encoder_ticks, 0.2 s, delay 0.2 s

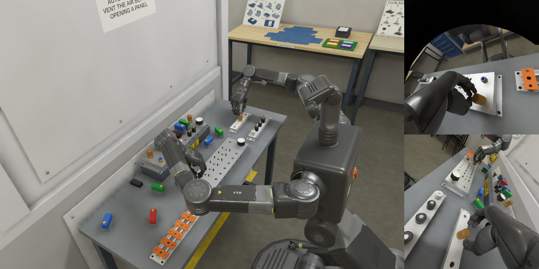R joints 105 55 -96 59 130 -84 -78, 554 -379 80, 1 0 -100, 16 99 0, 36, tips 15 22 124, 24 72 126, 6 73 125, -10 40 66, -22 39 60. L joints 94 30 -78 66 120 -108 -101, 503 158 72, 0 -1 -100, 81 58 0, 0, tips 6 -47 118, 24 -62 125, 7 -62 125, -10 -41 64, -22 -39 58. Torso joints 212. Base. Camera -56 893 970, 46 -66 -60, -84 -53 -6
3245,2678,951,2724,3523,1094,1161,36,15,22,124,24,72,126,6,73,125,-10,40,66,-22,39,60,3115,2387,1166,2799,3413,821,904,0,6,-47,118,24,-62,125,7,-62,125,-10,-41,64,-22,-39,58,212,0,0,2048

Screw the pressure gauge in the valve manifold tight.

3229,2683,924,2732,3538,1128,1138,23,15,24,124,24,69,126,6,70,125,-10,40,66,-21,39,60,3109,2407,1170,2817,3412,846,953,34,18,-20,125,24,-68,125,7,-68,125,-10,-40,66,-21,-39,60,212,0,0,2049
